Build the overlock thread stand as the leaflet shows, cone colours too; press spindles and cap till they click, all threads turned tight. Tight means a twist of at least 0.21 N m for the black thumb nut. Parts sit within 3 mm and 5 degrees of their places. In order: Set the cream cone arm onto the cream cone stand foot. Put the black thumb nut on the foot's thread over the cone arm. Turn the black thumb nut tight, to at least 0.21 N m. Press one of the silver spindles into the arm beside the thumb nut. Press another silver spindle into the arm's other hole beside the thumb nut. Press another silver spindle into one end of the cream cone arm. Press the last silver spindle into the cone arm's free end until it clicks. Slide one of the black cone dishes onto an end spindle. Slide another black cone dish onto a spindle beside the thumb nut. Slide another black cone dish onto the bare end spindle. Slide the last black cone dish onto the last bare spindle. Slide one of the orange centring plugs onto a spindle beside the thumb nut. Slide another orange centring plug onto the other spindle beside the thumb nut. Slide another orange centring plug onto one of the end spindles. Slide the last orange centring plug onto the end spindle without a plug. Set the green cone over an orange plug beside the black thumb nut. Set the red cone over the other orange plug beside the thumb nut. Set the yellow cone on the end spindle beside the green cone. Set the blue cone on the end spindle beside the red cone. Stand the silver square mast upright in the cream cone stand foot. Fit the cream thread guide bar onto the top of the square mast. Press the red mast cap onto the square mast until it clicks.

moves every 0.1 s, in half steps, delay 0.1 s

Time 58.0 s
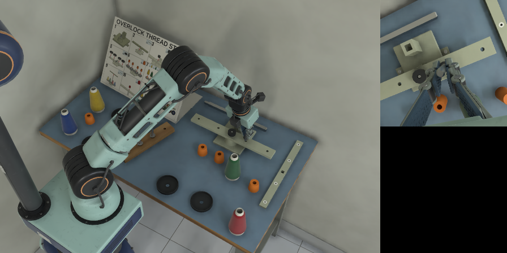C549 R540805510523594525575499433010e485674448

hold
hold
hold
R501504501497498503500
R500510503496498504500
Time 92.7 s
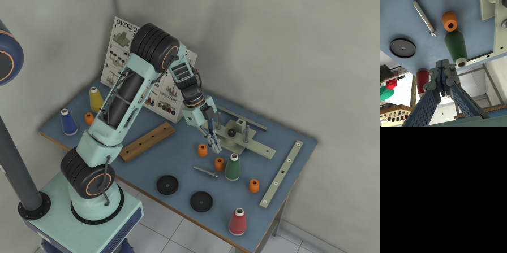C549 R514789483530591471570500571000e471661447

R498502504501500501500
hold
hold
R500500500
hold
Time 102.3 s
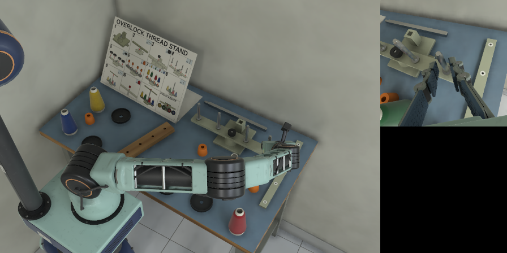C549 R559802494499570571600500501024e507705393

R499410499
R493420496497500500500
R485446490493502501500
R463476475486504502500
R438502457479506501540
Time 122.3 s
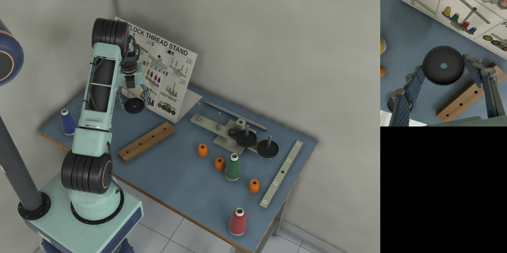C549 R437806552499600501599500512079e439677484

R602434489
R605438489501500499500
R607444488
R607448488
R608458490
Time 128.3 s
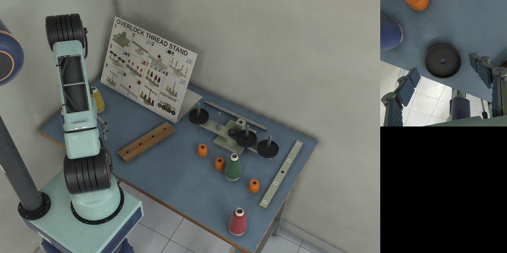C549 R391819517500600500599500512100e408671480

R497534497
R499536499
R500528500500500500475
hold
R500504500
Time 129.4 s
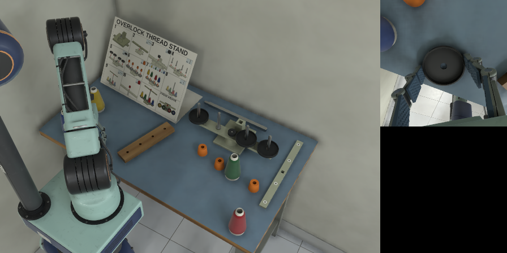C549 R392825517500600500599500511079e407675483

R558452503500524500500
R588450506500536500500
R609448508499544501500
R616448510499546501500
R619450510500548500500
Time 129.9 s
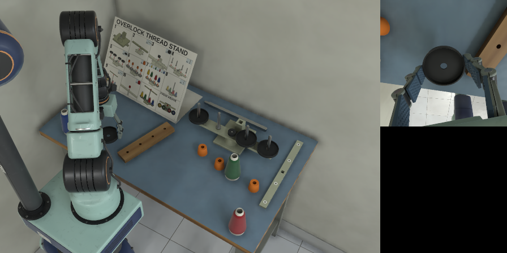C549 R415811519499600500597501478079e422665476

R621452510499548499500
R619456510499548499500
R620458511499550499500
R620460511500548500500
R621462510500548500500
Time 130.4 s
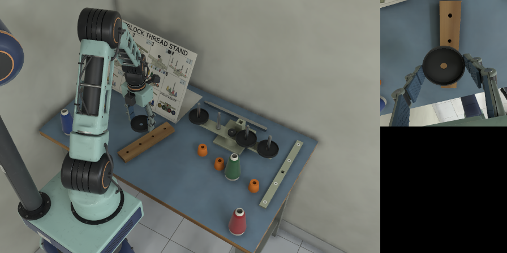C549 R448799521499600500577501437078e436660469

R627464510500550497500
R624466510500550497500
R624466510501552499500
R627468510500552500500
R626474511500550500500
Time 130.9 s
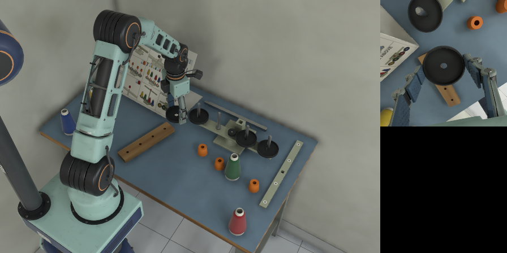C549 R482790524499600501539501408078e447662468

R627480513499550499500
R619494510500548497500
R607504509501544499500
R582510506501532499500
R554510505500522497500
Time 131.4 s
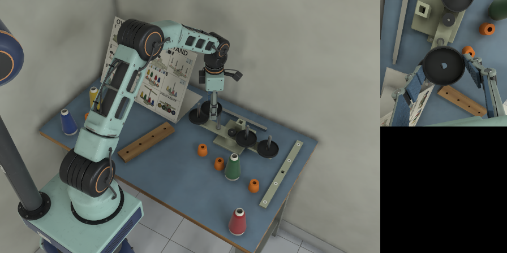C549 R512788526499600501499501400078e459673473

R524506502
hold
hold
hold
hold
hold
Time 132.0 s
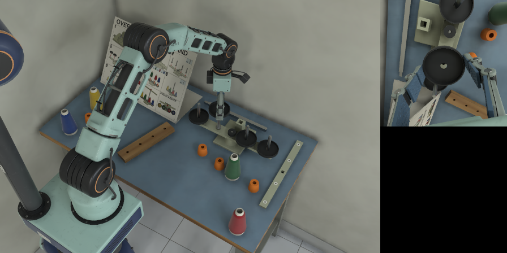C549 R515789527500600501494501400078e460674474

R500510500501500501500
R501522501
R503532500
R501538501
R500554500501500499500
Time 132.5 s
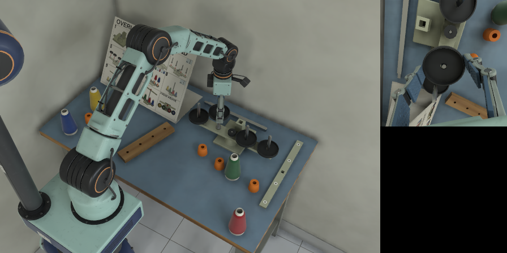C549 R515795527500600501494501400078e462678475

R500570500
R500568500
R500556500
R501538501
R499522501
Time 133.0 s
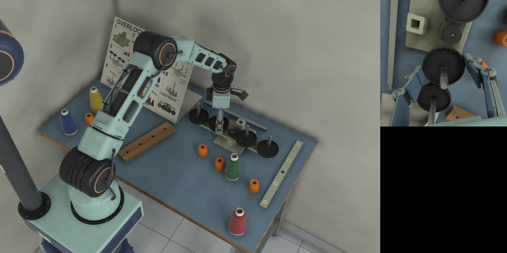C549 R515811527500600501494501400078e465686479

R499508501
hold
hold
R499502501500500500514
hold
hold
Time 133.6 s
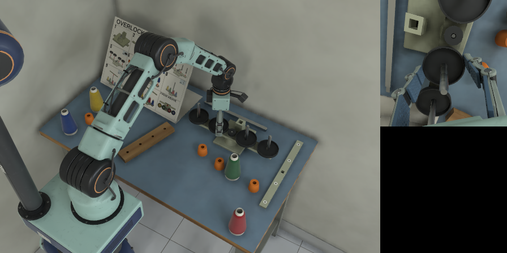C549 R515812527500600501494501400081e465686479

hold
R501498499
hold
R501490499
R500472500
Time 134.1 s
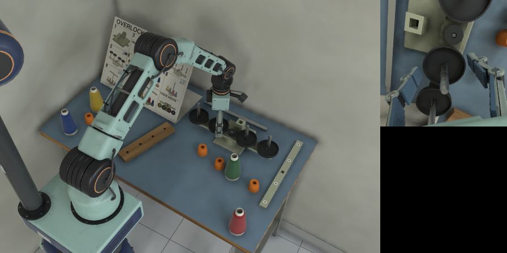C549 R515812527500600502494502400092e465686479

R500444500
R497416503500498500500
R488408492499496501500
R475410479499494501500
R464438465499492501463
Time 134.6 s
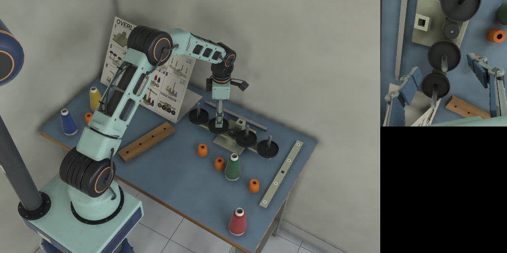C549 R513793526500600502496502400092e460673473

R456474456499490501500
R455522449499488501500
R462562445497488500500
R469584447497488500500
R475592455499490501500
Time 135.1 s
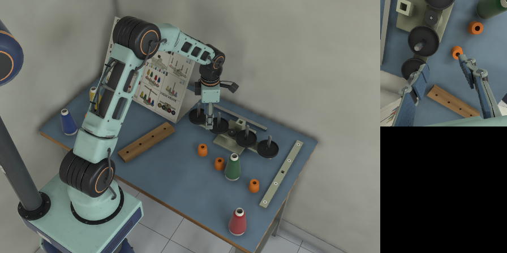C549 R503796513500600501506501400055e457667468

R483576467500492500500
R489552480
R493530490500498500500
hold
hold
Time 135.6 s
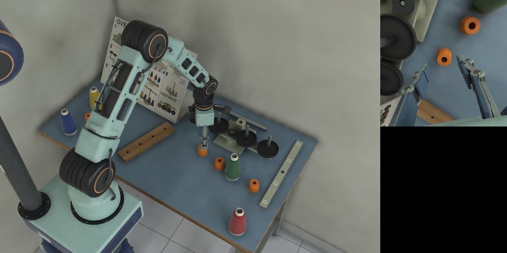C549 R499811507500600500512500401055e460671471

hold
hold
R503516500
R503532500
R501546501
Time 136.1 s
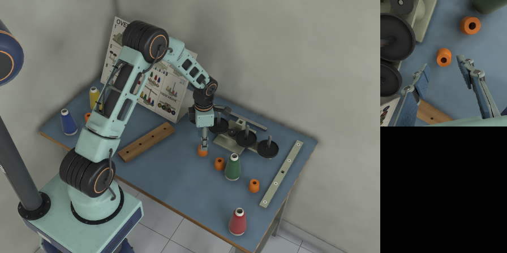C549 R499813507500600500512500401055e461673472

R500548500
R500538500
R500524500500500500474
R500510500
hold
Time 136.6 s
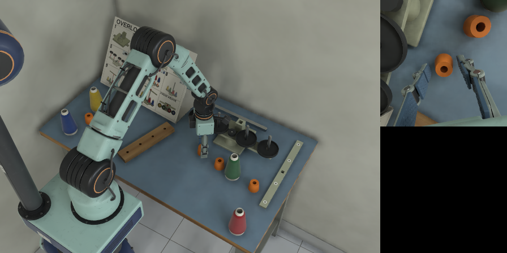C549 R499823507500600500512500401053e464679475

hold
hold
hold
R500496500
R501482501
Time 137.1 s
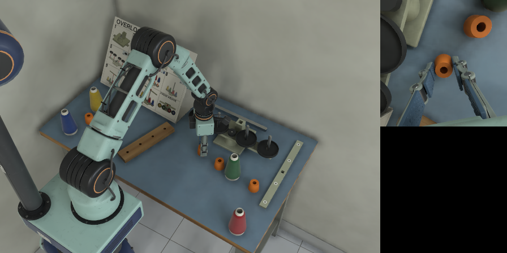C549 R499823507500600500512500401034e464679475

R504462504
R512436516500504500500
R519414526500506500500
R526402533500508500500
R530394538500510500500
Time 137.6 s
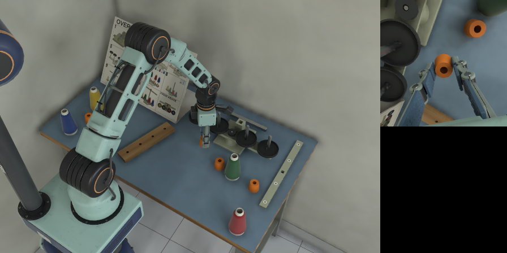C549 R503807511500600501509501400034e459670471

R530394538500510500500
R527406538500508500500
R531436542500510500500
R538466547501512499500
R533494541501510499500
